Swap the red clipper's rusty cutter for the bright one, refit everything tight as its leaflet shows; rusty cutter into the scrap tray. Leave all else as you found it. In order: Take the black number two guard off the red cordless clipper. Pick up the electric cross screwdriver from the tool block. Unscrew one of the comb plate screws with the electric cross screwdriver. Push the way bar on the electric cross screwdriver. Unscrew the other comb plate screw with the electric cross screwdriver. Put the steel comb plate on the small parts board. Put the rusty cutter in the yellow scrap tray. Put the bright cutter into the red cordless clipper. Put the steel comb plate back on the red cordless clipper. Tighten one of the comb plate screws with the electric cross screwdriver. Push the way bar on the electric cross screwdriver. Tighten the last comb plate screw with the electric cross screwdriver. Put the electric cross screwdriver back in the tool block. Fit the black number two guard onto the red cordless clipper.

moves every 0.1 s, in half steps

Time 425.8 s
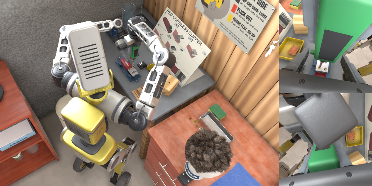C558 R506793505500600500582500557042e539729442 L506807503546557433418500443076e413772513

L485498485
L483500489
L494500508
L502500534
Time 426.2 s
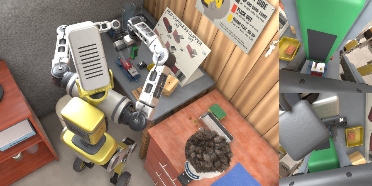C558 R506793505500600500582500557042e539730442 L503807502547557433418500443076e410772513

L487502557502500502500
L466504570508500506500
L458510569521500515500
L459514560533500524500e500460502
